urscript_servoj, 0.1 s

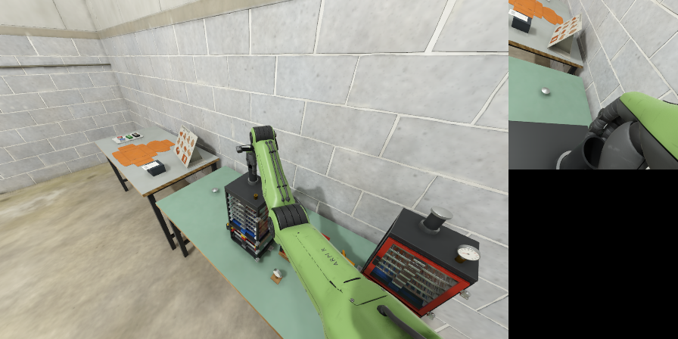R joints 63 3 62 -88 -1, 739 -197 1203, 0 -4 -100, 100 -3 0, 30, tips 16 23 124, 24 69 125, 6 68 124, -10 38 58. Torso joints 843. Base. Head -16 34. Camera 135 -25 1618, 80 -24 -55, -28 -96 0
servoj([1.1036, 0.0609, 1.0789, -1.5363, -0.0257])
rq_move(175)
set_thumb([0.016, 0.023, 0.124])
set_index([0.024, 0.069, 0.125])
set_middle([0.006, 0.068, 0.124])
set_ring([-0.010, 0.038, 0.058])
set_torso([0.843])
set_base([0.000, 0.000, 0.0000])
set_head([-0.2866, 0.5870])

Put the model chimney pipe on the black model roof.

servoj([1.1017, 0.0588, 1.0811, -1.5399, -0.0246])
rq_move(214)
set_thumb([0.017, 0.044, 0.118])
set_index([0.023, 0.058, 0.122])
set_middle([0.006, 0.059, 0.121])
set_ring([-0.010, 0.037, 0.058])
set_base([0.000, 0.000, 0.0002])
